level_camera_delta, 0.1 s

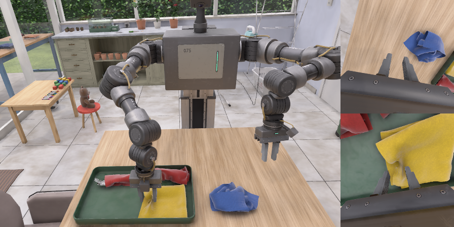R -112 711 649, 0 100 0, 100 0 -4, 39. L 348 594 721, -1 98 -18, -98 -5 -20, 28. Base. Camera 756, -2 48 88, 100 4 0

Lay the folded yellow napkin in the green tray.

R493494502500500500500 L500500500 B500500500
